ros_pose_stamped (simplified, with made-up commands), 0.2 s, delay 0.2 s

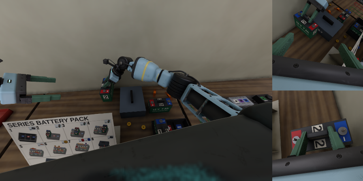R 600 88 183, 11 70 -71, 99 -15 0, 48. L 448 259 336, 36 -74 -57, -90 -43 0, 110. Base. Camera 126 -17 613, 64 -14 -75, -22 -98 0
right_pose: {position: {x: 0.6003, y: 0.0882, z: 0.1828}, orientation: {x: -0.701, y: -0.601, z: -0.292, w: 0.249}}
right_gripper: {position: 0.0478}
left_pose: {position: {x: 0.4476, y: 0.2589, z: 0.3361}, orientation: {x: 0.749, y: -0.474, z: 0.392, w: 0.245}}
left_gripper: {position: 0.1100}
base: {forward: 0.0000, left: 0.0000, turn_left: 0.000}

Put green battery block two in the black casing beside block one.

right_pose: {position: {x: 0.5945, y: 0.0830, z: 0.1985}, orientation: {x: -0.678, y: -0.624, z: -0.286, w: 0.261}}
right_gripper: {position: 0.0378}
left_pose: {position: {x: 0.4461, y: 0.2587, z: 0.3361}, orientation: {x: 0.749, y: -0.474, z: 0.392, w: 0.245}}
base: {forward: -0.0001, left: 0.0000, turn_left: 0.000}
